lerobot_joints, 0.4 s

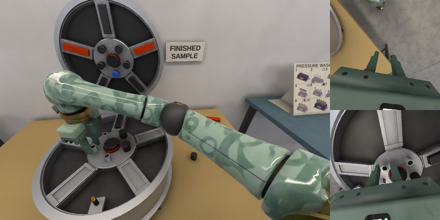R joints 93 1 -65 69 126 -141 -110, 557 13 188, -1 0 -100, 75 -67 -1, 28. L joints 155 85 -120 117 156 -137 101, 385 423 268, -1 0 -100, -28 96 0, 35. Torso joints 235. Base. Head -32 34. Camera 187 -46 528, 71 -44 -56, -52 -85 0
{"right_j1.pos": 92.5, "right_j2.pos": 0.7, "right_j3.pos": -64.6, "right_j4.pos": 69.0, "right_j5.pos": 126.0, "right_j6.pos": -141.3, "right_j7.pos": -110.4, "right_grip.pos": 26, "left_j1.pos": 154.6, "left_j2.pos": 84.8, "left_j3.pos": -120.4, "left_j4.pos": 117.4, "left_j5.pos": 155.9, "left_j6.pos": -136.9, "left_j7.pos": 101.2, "left_grip.pos": 32, "t1.pos": 235.3, "forward.pos": 0.0, "left.pos": 0.0, "turn_left.pos": 0.0, "pan.pos": -31.7, "tilt.pos": 34.0}

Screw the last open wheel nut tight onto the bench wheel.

{"right_j1.pos": 92.6, "right_j2.pos": 0.8, "right_j3.pos": -64.7, "right_j4.pos": 69.1, "right_j5.pos": 126.2, "right_j6.pos": -141.3, "right_j7.pos": -110.4, "right_grip.pos": 0, "left_j1.pos": 154.7, "left_j2.pos": 84.8, "left_j3.pos": -120.4, "left_j4.pos": 117.4, "left_j5.pos": 156.0, "left_j6.pos": -136.9, "left_j7.pos": 101.3, "left_grip.pos": 32, "t1.pos": 235.3, "forward.pos": 0.0, "left.pos": 0.0, "turn_left.pos": 0.0, "pan.pos": -31.6, "tilt.pos": 34.0}
